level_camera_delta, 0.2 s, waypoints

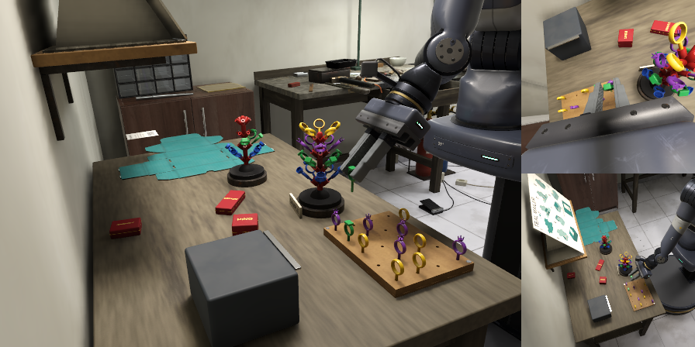R 138 236 598, -65 72 -23, -34 0 94, 21. Base. Camera 1151, -2 36 93, 100 6 0

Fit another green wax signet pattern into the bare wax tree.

R493469500501506497499 B500500500
